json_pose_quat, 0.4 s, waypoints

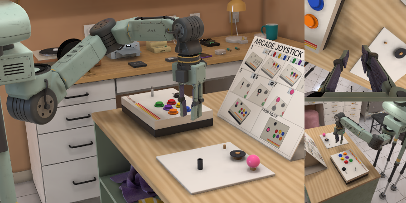R 645 -193 106, 0 1 -100, 47 -88 0, 32. Base. Camera -42 -1439 602, 39 87 -31, 90 -43 -5
{"arm": {"position": [0.645, -0.193, 0.106], "rotation": [0.003, -0.971, -0.241, -0.001], "gripper": 0.032}, "base": [0.000, 0.000, 0.000]}

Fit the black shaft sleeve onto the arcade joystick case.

{"arm": {"position": [0.584, -0.350, 0.095], "rotation": [-0.001, -0.971, -0.240, 0.000]}}
